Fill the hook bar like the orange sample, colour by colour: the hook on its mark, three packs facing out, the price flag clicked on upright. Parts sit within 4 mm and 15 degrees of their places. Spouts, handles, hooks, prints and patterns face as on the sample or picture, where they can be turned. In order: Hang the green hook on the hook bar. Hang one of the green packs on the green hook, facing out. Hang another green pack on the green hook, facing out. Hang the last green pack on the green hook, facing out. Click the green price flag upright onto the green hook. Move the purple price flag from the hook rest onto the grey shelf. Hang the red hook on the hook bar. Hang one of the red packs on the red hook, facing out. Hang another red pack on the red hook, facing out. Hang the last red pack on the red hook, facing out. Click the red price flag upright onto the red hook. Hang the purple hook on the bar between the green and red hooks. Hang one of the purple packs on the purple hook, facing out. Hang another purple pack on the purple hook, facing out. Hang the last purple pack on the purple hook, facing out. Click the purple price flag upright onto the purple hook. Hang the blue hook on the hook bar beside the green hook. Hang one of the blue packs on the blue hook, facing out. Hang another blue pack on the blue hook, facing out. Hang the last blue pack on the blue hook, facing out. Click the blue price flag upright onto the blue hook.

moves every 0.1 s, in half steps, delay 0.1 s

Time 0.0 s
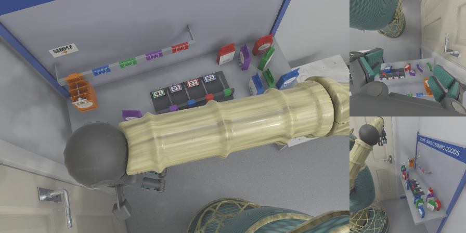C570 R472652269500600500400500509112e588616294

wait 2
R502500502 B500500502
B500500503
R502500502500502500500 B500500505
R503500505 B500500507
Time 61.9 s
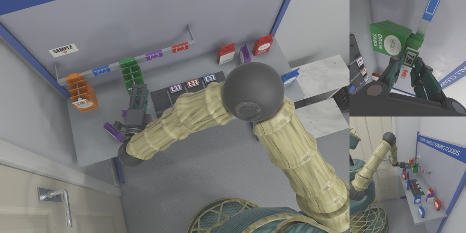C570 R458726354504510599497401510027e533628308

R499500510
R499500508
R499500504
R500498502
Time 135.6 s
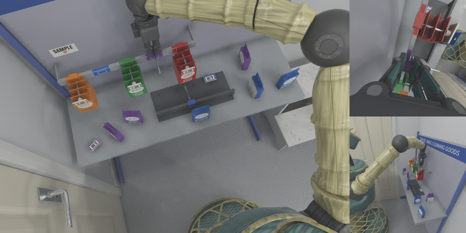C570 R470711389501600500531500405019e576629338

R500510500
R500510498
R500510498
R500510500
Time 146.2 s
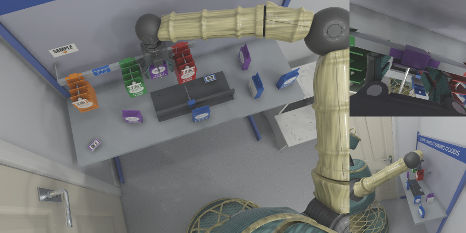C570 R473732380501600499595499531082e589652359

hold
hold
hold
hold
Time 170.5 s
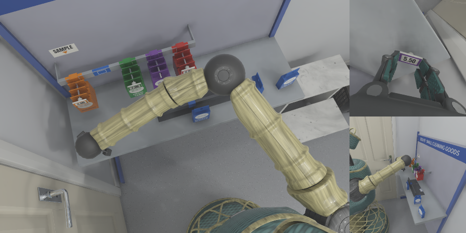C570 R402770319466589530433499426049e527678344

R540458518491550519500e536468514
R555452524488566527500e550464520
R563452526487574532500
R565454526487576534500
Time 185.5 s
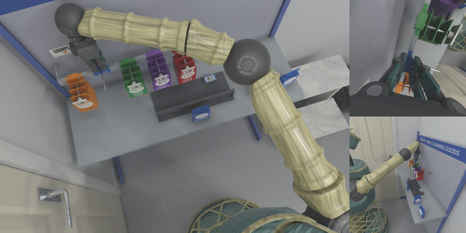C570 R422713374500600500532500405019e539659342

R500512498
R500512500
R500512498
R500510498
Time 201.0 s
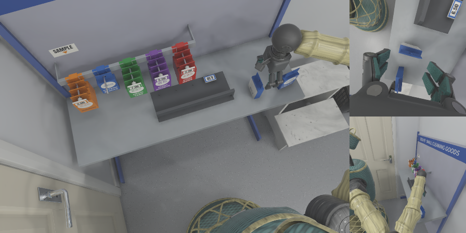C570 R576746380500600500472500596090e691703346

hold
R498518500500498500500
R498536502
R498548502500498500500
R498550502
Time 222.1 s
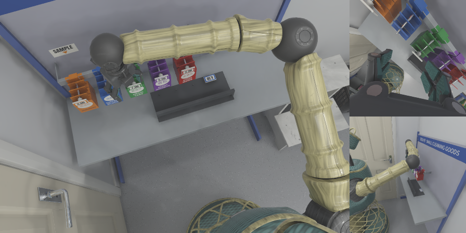C570 R453706349496599510564495577082e574663362

R606520496515436492500e601518527
R606532498514436490500
R603540501514436488500
R598548507516436488500
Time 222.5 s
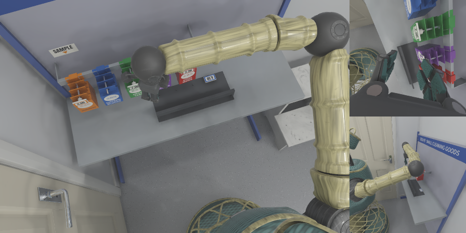C570 R476710348493598519519482597062e596666367

R594552510514436486500e595540516
R591556516515434484500e591548514
R586560523517434482500
R579564528517434480500
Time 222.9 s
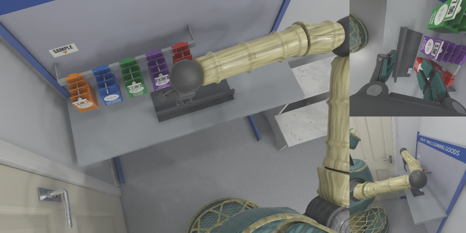C570 R497720351490596527469471590062e618674371

R572564535515434480500
R565566542515434478500e579548498
R557568549516434476500e571548497
R548568556518434476500e564544493
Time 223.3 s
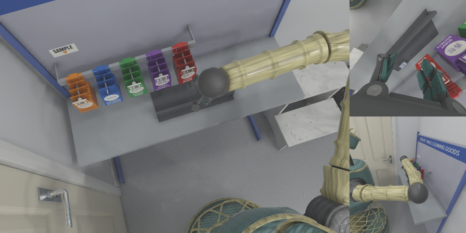C570 R514735358488593534425469559062e637684370

R541568561518434476500e560540491
R532566568518436474500e550538493
R523568576520438475500
R514566579520444477500
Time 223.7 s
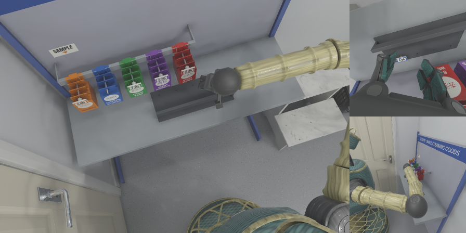C570 R523750372487591540402481511062e650694369

R507560576519452479500
R501544559515464484500
R498528542510478489500
R497512522507490495500e502512502
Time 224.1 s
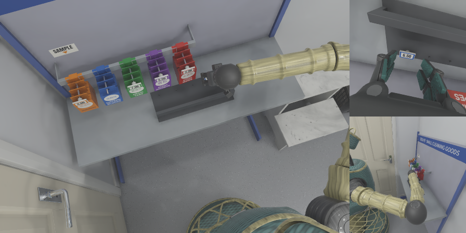C570 R525763388485588546404497473062e654698368

Re500510502
R500500500
hold
R498500500
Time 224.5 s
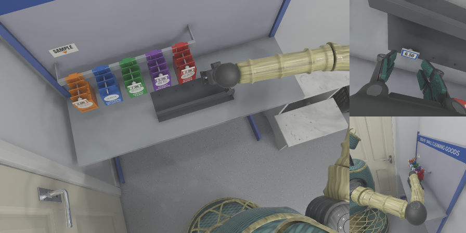C570 R525765391485587548405500469062e654700368

hold
hold
hold
R497514508
R494530515500498500500
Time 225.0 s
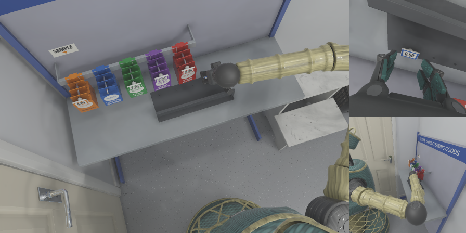C570 R525765391485587548405500469062e654700369

R491538521
R493536519500500500500
R494522511
R497508504
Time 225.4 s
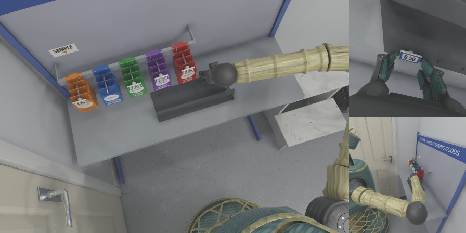C570 R524772395484587547405500468062e652703370

hold
R500500500500500500460
R498500500500500500460
R498500500500500500460
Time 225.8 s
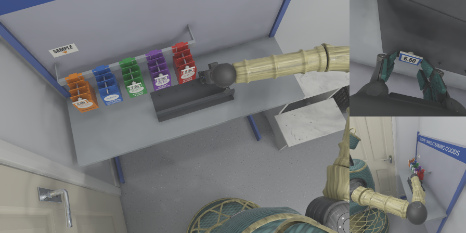C570 R523774395484587547405500468061e651703370

R500500500500500500460
R500500500500500500490
R500500500500500500490
R500500498500500500490
hold
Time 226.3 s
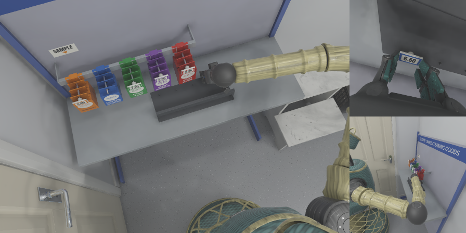C570 R523774396484587547405500468049e651703370

hold
R498500500
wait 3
R500480500
R500460498e505490497
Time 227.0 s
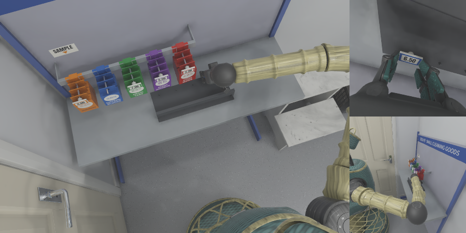C570 R523773395484587547405500468049e651703370

R506454487502502500500
R510458471503504505500
R514450447504514511500
R511438425505526519500
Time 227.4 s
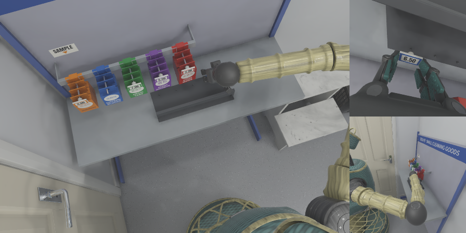C570 R525764391483585549404498471049e654700369

R495438412504540529500e490486500
R477444412503550537500
R460456419497558544500
R446464425495562550500e419498526
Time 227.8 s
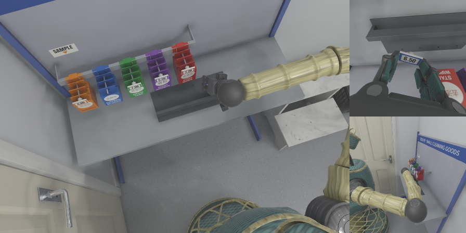C570 R523751373481580557403475502049e652696368

R437474434492562551500
R432482443492562551500
R429486449492562553500e391516524
R426486453492560555500e392526520
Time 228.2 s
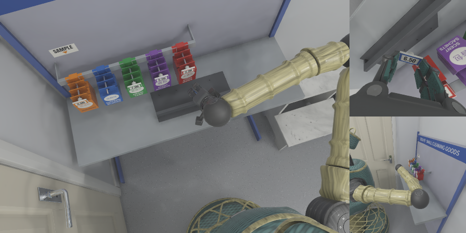C570 R509745359479575563432443546049e633696374

R422486456491558557500e388530516
R419486460493558558500e383520509
R415486463493556558500e389474498
R412484467493554560500e395424482
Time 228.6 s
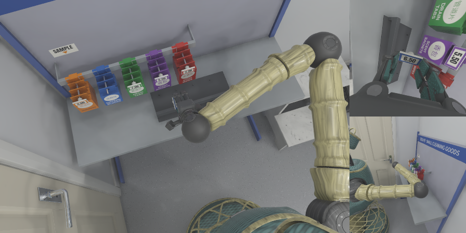C570 R492742350478570568487429569049e608701378

R409478470493552562500e400396469
R407478476493548560500e399398459
R402478479493546560500e399416457
R399478483495544562500e401452461
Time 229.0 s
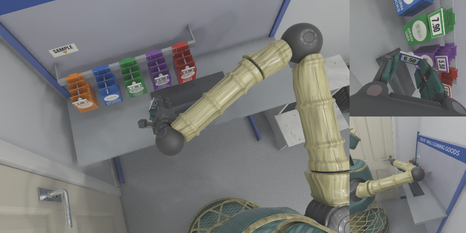C570 R472738344476562575545439565049e584682372

R397476487495540562500e405466460
R396478491495538560500e408490464
R398478491495534558500e413512471
R404482494496530554500e420498464
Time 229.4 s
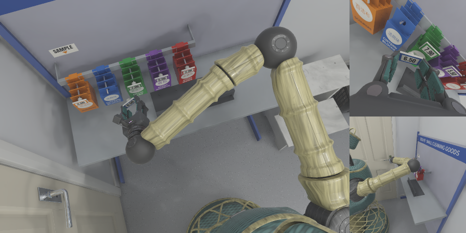C570 R449733341474554580584471546049e562674363

R423484499497524544500e438490467
R446486498499516532500
R472492500499508518500
R491498503
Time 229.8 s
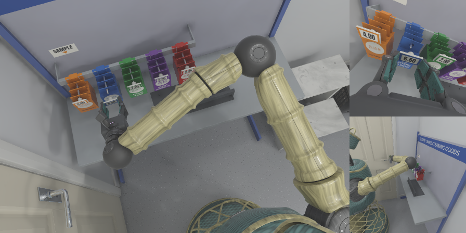C570 R434730340473547584595498531049e548675357

hold
R500500500
R500500500500500502500
R500500500
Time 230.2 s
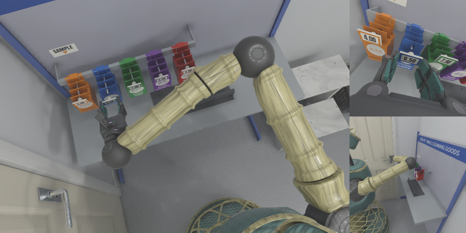C570 R433730341473547584595499531049e547675357

hold
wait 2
R500500502500500498500
R499498506
R499496510
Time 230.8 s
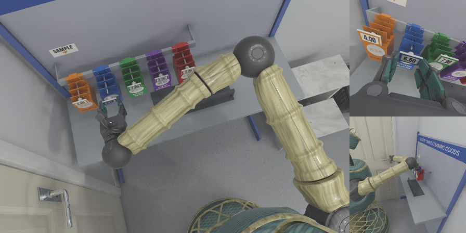C570 R433730341473547584595500531049e547676357

R499496510
R499496510500502498500
R497498510
R495498509500500500500
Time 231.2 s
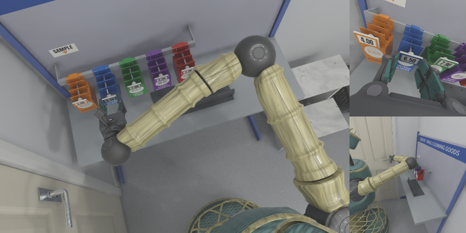C570 R433729343474547584595499531049e548675357

R496500512
R498500512
R496500512
R497498510
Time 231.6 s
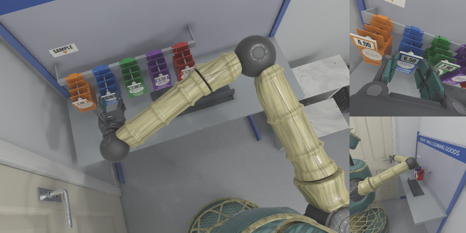C570 R432729345474547584595499531049e548676357

R499500508
R499500506
hold
hold
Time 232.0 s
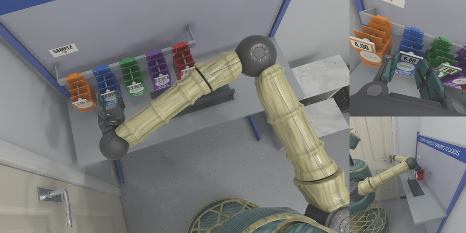C570 R431729347474547584595499531049e549676358

hold
R498498498
R497496495
R497496495
hold
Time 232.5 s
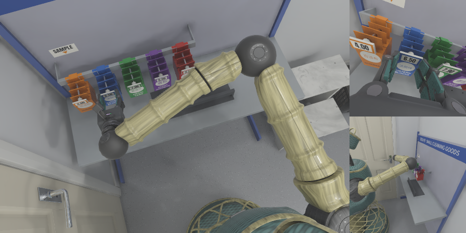C570 R431729347474548584595499530049e548676357

R501498496
hold
hold
R500500498502500500512
hold
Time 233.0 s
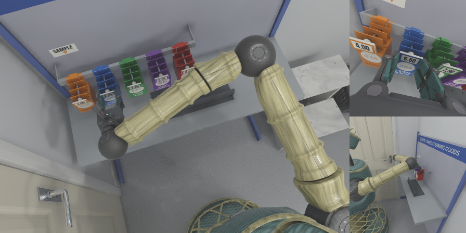C570 R431729347474548584595499530049e548676357

R498500498
hold
R500500498
hold
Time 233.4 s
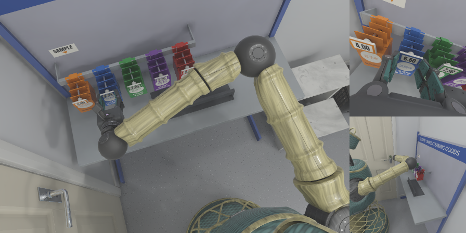C570 R431729347474547584595499530054e548676357

hold
hold
R505490482
R512478463
R516464444e495452477
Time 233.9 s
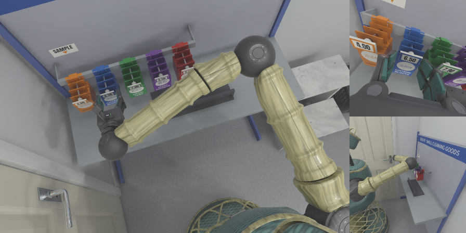C570 R431729346474547584595499530061e548675357

R520454436e496422461
R519452440e499406449
R517458452e503422456
R510472471
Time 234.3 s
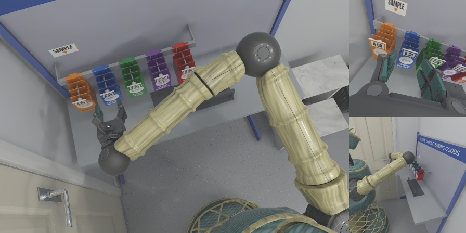C570 R435720333473546584595499531061e547661349

R504488488
hold
hold
hold
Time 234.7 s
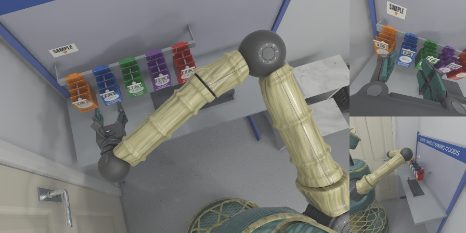C570 R436716329474547584595498530061e547655346

hold
hold
hold
hold
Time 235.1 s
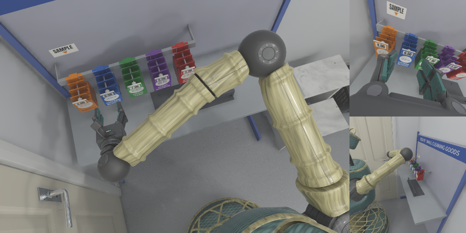C570 R436716329474547584595498530061e547655346

hold
hold
hold
hold
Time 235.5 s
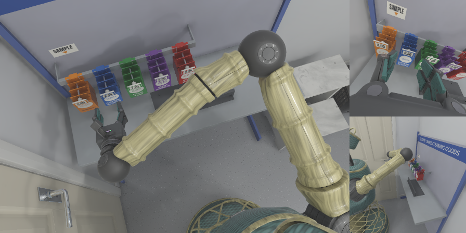C570 R436716329474547584595498530061e547655346

done
